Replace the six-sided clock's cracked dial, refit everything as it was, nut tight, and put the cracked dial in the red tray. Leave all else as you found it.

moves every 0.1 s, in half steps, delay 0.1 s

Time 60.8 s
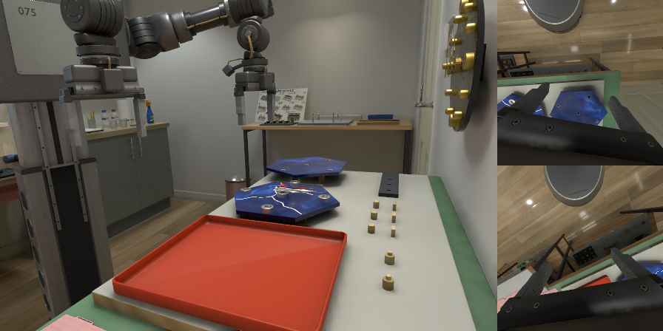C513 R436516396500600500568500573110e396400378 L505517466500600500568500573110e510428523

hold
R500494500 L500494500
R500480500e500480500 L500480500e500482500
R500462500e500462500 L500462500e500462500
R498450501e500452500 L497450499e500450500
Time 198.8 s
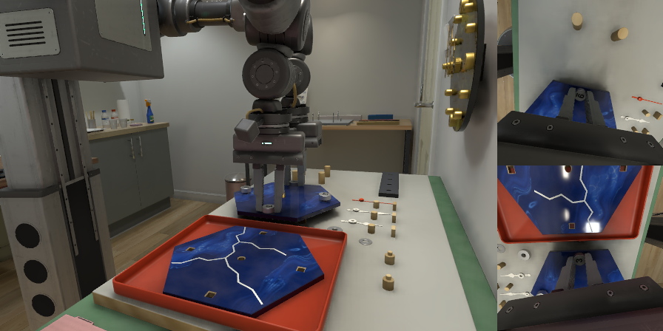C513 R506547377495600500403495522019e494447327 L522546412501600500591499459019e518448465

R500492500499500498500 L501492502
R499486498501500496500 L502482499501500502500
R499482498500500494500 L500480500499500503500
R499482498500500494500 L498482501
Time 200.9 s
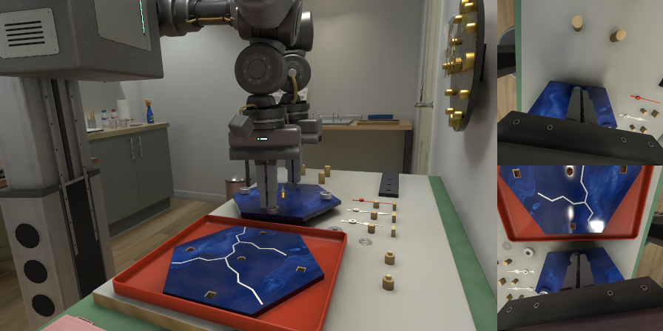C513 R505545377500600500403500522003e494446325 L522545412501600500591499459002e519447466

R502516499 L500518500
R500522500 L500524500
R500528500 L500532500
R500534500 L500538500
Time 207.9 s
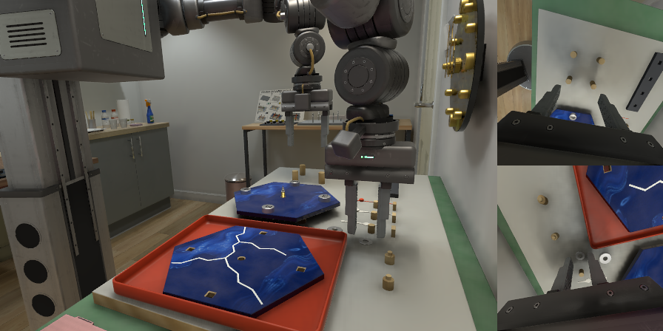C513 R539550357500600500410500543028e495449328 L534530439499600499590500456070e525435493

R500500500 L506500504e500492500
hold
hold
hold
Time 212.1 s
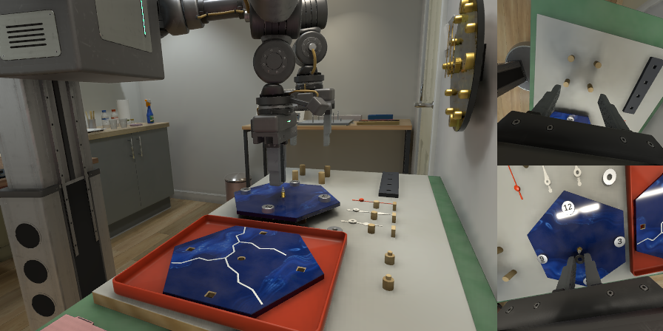C513 R512541396500600500456500410017e503436347 L536530440500600500590500457070e525434494

R509502497
R508500497
R504500499
hold
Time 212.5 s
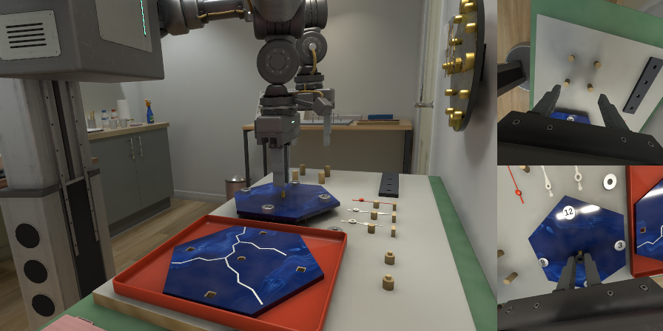C513 R513541395500600500456500410017e503436346 L536530440500600500590500457070e525434494

R500504500
R500506500
R500510500
R500512500
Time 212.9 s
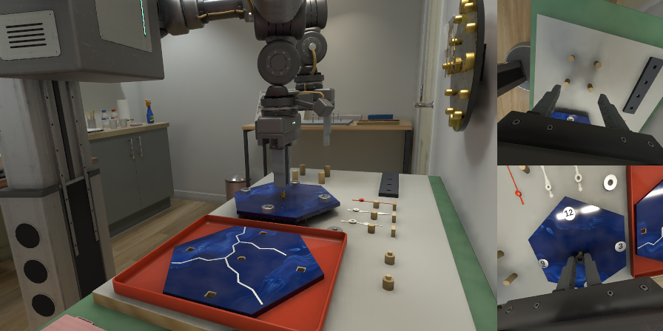C513 R514542395500600500456500410017e503436346 L535530440500600500590500457070e525434494

R500514500
R499512498
R499512498
R500512500
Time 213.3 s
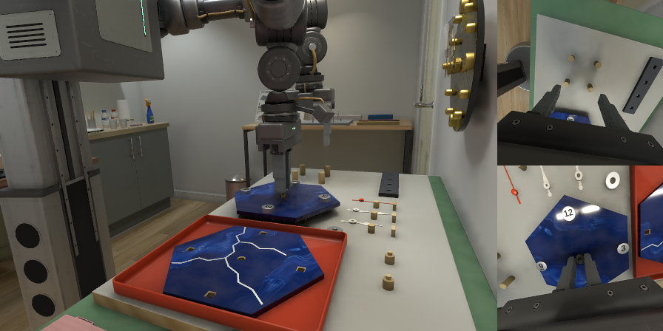C513 R514544395500600500456500410017e503438347 L536530440500600500590500457070e525434494

R498512501
R498512501
hold
hold
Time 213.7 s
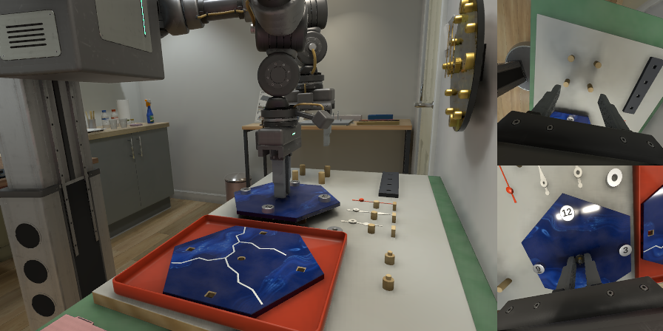C513 R513546395500600500456500410017e503440347 L536530440500600500590500457070e525434494

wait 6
R500500500500500500516
hold
hold
hold
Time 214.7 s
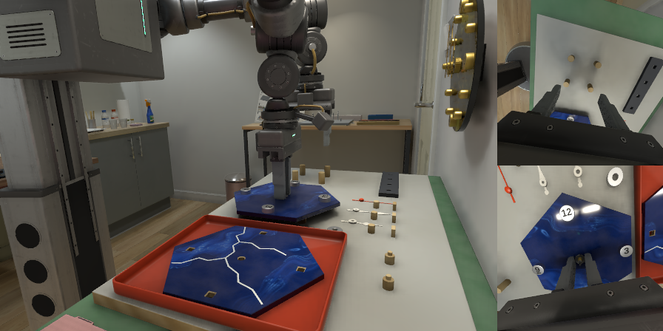C513 R513547394500600500456500410026e503441347 L536530440500600500590500457070e525434494

R500498500
R500486500
R500468500500498500500
R507462489500482500500
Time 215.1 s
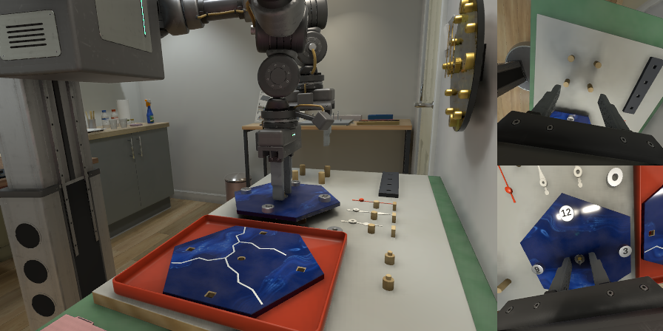C513 R514546395500600500456500410033e503440347 L536530440500600500590500457070e525434494

R515466476500462500500
R522480460500440500500
R529490450500424500500
R531498445500416500500
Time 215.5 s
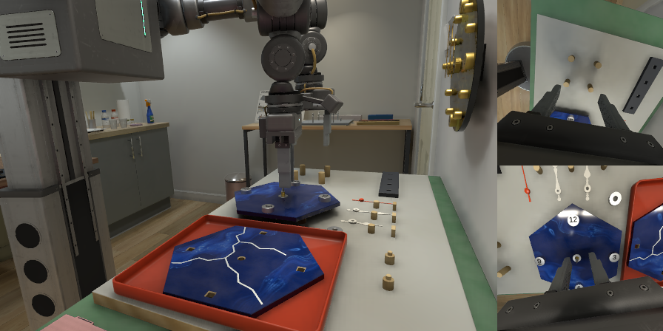C513 R516540390500600500478500402033e502434343 L535530440500600500590500457070e525434494

R533498444500414500500e488492466
R533500444500414500500e487496464
R533500442500414500500e487502462
R533502444500412500500e486508467
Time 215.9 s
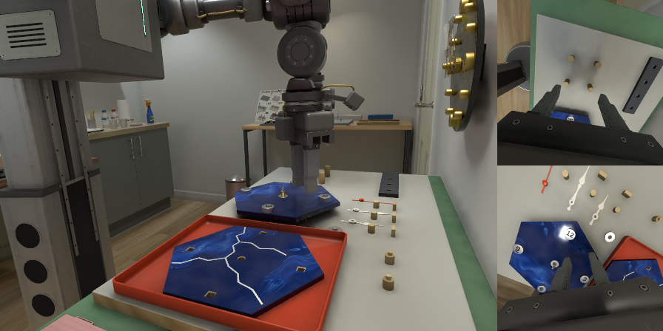C513 R522539379500600500536500407033e499432337 L536530440500600500590500457070e525434494

R531508445500412500500e487520469
R528524452500424500500
R525538462499438498500e497530486
R513550476499460498500e500544494
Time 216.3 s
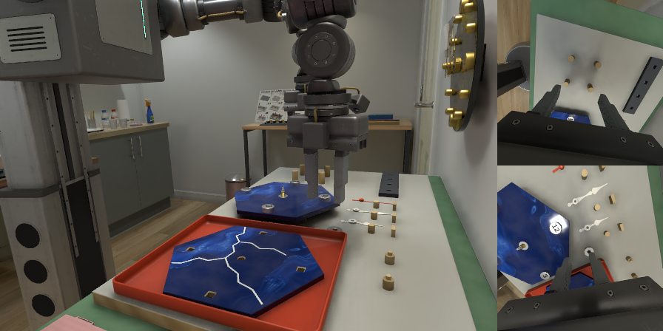C513 R529541368500600500581500441033e497434331 L536530440501600500590499457070e525434494

R507544489e501542497
R501530497500496500500e503528503
Re501512502
hold
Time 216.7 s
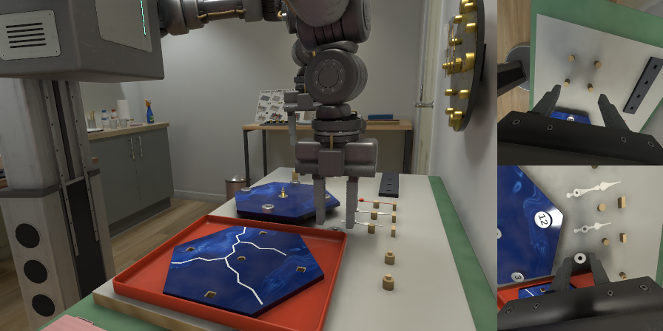C513 R530550365500600500590500457033e497442330 L535530440500600500590500457070e525434494

hold
hold
hold
hold
